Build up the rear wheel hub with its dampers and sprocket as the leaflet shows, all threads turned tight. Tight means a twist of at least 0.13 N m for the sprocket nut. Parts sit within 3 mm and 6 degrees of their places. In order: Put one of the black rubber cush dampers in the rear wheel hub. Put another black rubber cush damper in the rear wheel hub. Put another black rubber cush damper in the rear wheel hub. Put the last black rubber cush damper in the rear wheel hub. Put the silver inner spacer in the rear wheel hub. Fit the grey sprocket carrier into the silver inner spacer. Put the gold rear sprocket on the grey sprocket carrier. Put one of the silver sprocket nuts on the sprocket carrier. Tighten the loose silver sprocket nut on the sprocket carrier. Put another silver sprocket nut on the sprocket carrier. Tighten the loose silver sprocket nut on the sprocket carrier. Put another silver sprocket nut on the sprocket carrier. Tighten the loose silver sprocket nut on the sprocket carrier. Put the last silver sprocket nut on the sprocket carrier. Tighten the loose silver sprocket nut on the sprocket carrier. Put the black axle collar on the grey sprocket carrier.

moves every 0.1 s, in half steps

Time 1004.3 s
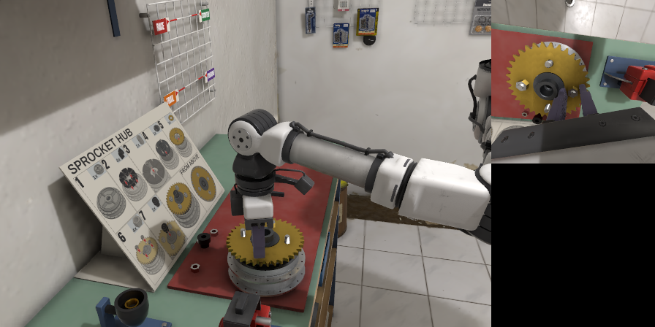C525 R501616401499600500517500401024e581571359

R500500500500378500500e500502500
R500500500501378499500
R499500501500378500500e500496500
R500500500500378500500
R500500500500380500500e501494499
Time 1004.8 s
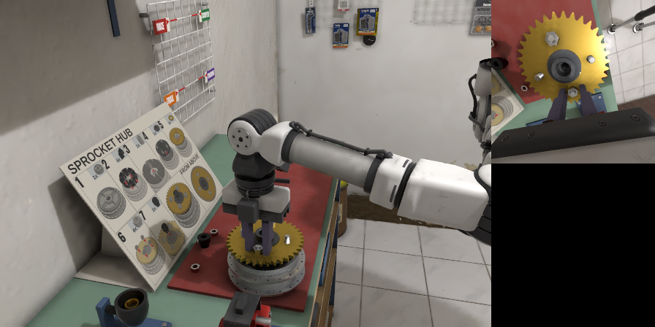C525 R501616401500600499595500470024e580572359

R500500500501380501500
R500500500500386500483
R500498500500426500500
R500500500
R500500500500496500500
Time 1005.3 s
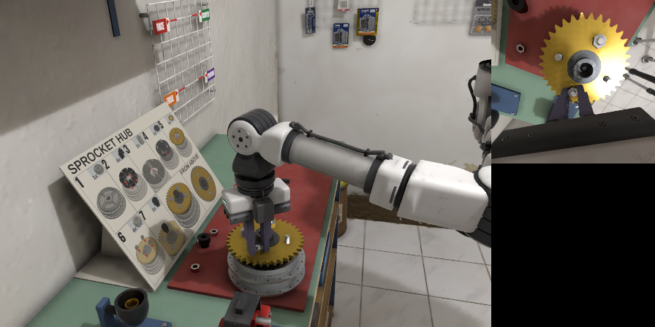C525 R501616401499600499594501533017e580572359

hold
hold
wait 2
R501500501500546500500e500496500
R501500501500594500500e500496500
R501502501500616500500e500498500
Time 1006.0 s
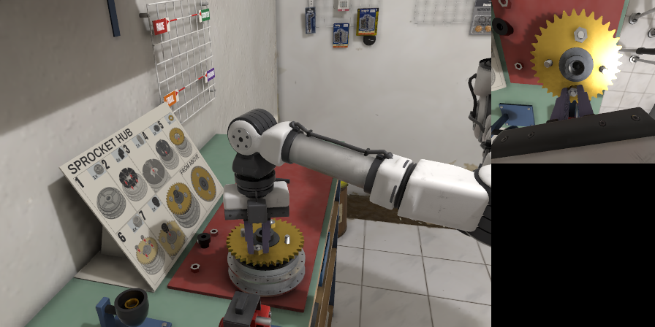C525 R501616401499600499600501492016e580572359

R501502501500618500500
R501500501500620500500e501496499
R501500501499620499500
R501500501499618499500e500496500
R503500500499618499500
